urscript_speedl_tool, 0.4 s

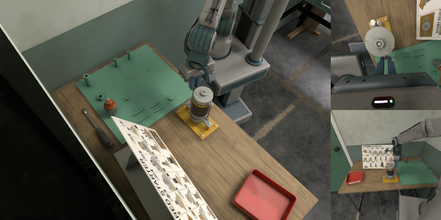R 114 728 550, 0 100 0, -90 0 -45, 9. Camera 910, 1 86 52, 100 -1 0

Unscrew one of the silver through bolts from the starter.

speedl(in_tool([0.004, 0.011, 0.000, 0.00, 0.00, -1.80]), a=5)
rq_move(255)
